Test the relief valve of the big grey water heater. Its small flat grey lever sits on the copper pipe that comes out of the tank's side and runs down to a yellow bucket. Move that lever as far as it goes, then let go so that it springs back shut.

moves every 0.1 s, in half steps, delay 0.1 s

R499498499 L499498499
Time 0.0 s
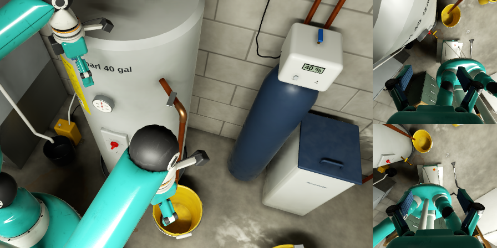C558 R496648299500600500550500413096e461626248 L441646384500600500550500413096e389625351

R499502510506504500500
R496508527514508503500
R497514544523512502500
R496520559528516502500
R494524569531518505500
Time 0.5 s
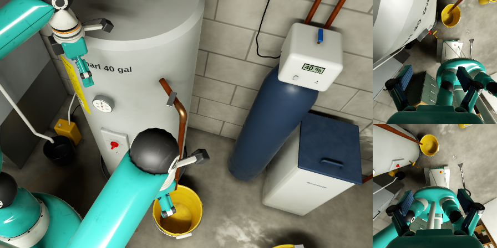C558 R496651306499599512544511411096e461626246 L441646384500600500550500413096e389625351

R494526575531518505500
R497526578533518504500
R496526579533518504500
R497526578533518504500
R497524578533518504500
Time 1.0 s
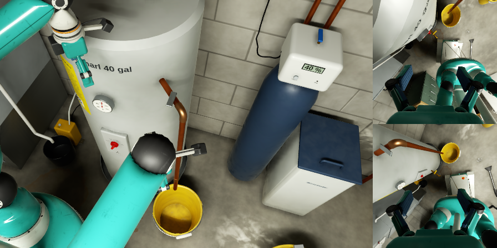C558 R495659326499592539528537411096e460625244 L441646384500600500550500413096e389625351

R497524578533518504500
R499524579534520502500
R499524579534520502500
R499522579533518504500
R499520579533518504500
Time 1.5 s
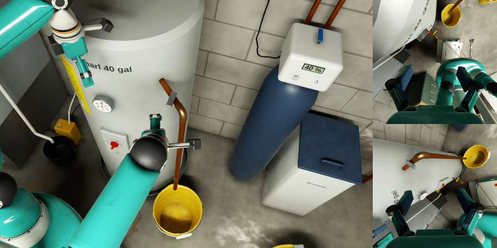C558 R495666347506577563511562423096e460625245 L441646384500600500550500413096e389625351

R500520581533518504500
R500518581533518504500
R503516581533518504500
R507514576534518502500
R507510571534518502500
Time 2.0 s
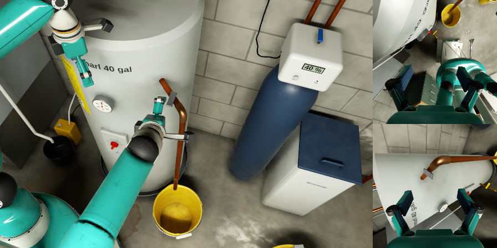C558 R496671369515557581497582443096e461628254 L441646384500600500550500413096e389625351

R505504558530516504500
R507502545524514504500
R506498528516508501500
R502496513507504498500
hold
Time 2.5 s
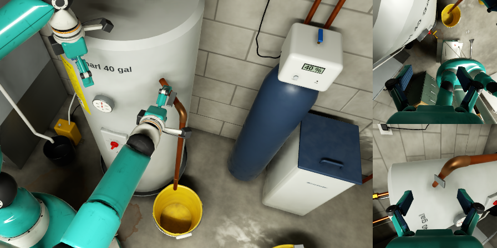C558 R498673380523540589490592461096e463632263 L441646384500600500550500413096e389625351

hold
hold
hold
R506496511
R512496525
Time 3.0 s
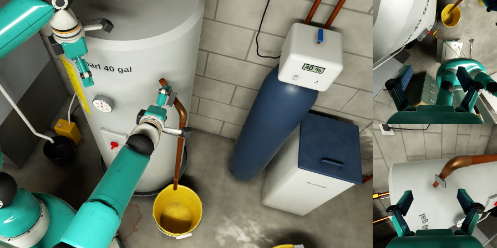C558 R498673381524539589490592462096e463632263 L441646384500600500550500413096e389625351

R513498535
R511498538
R508494532
R505490524
R503480514
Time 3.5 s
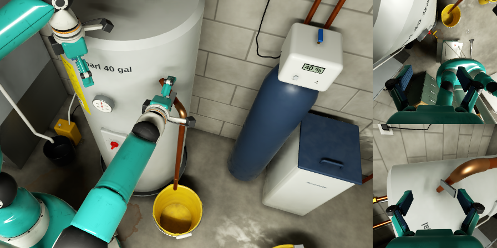C558 R501672390524540589490592462096e464636271 L441646384500600500550500413096e389625351

R502474507
R502466507
R500464511
R502466516
R502470518
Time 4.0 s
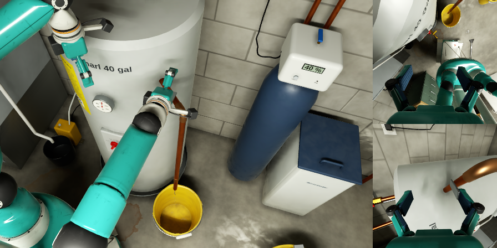C558 R502666393524540588490592462096e464638273 L441646384500600500550500413096e389625351

R503476520
R503480517
R503486517
R503488514
hold
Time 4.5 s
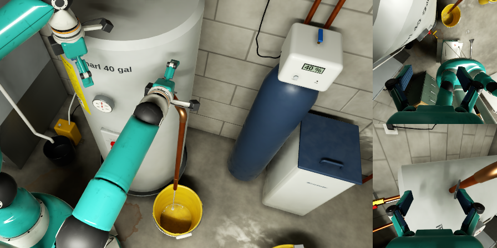C558 R503662396524541588489591460096e463640277 L441646384500600500550500413096e389625351

L500498503
hold
hold
hold
hold
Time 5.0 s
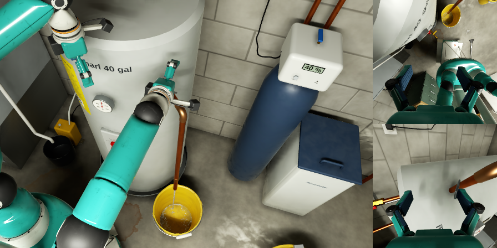C558 R503662396524542588489591460096e463641278 L441646384500600500550500413096e389625351

hold
R496488487
R488486461
R480484428
R473482404
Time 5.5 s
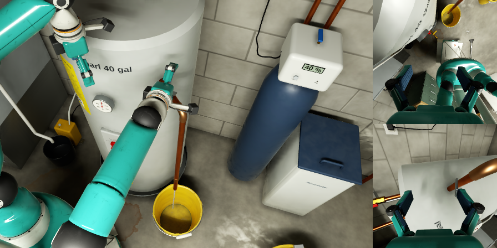C558 R502662393524541588489591461096e463637273 L441647385500600500550500413096e389626351

R470490396
R474498403
R480498420
R482496438
R488498466
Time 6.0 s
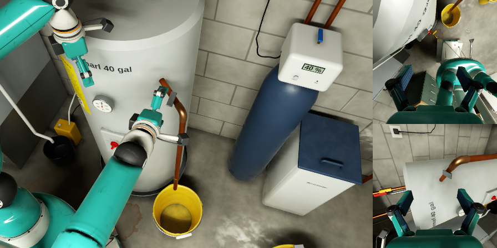C558 R495659367525538589490592463096e458625249 L441646384500600500550500413096e389625351

R494500489
hold
hold
hold
hold
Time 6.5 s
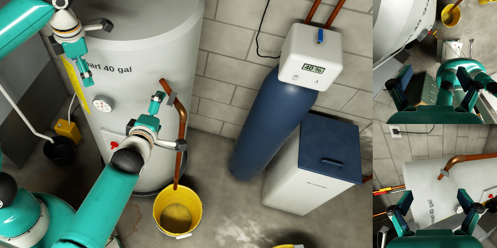C558 R494659364524539589490592462096e457624245 L441646384500600500550500413096e389625351

R499496499
R499494499
hold
hold
hold
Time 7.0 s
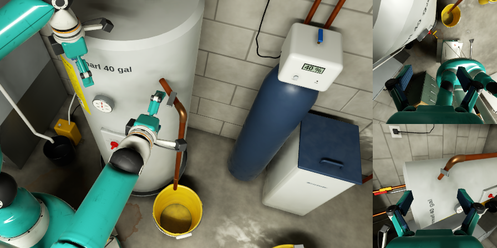C558 R494659364524539589490592462096e457624245 L441646384500600500550500413096e389625351

hold
hold
hold
hold
hold
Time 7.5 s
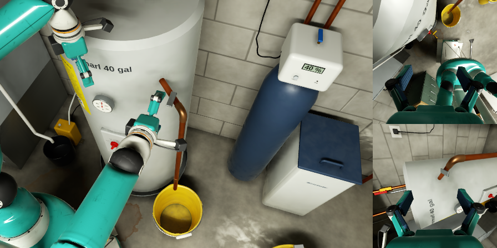C558 R494659364524539589490592462096e457624245 L441646384500600500550500413096e389625351

hold
hold
hold
hold
hold
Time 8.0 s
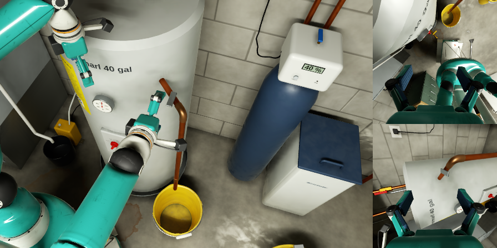C558 R494659364524539589490592462096e457624245 L441646384500600500550500413096e389625351

hold
hold
hold
hold
hold
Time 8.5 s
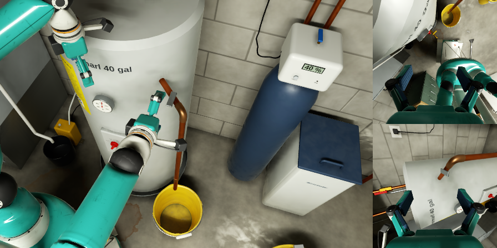C558 R494659364524539589490592462096e457624245 L441646384500600500550500413096e389625351

done
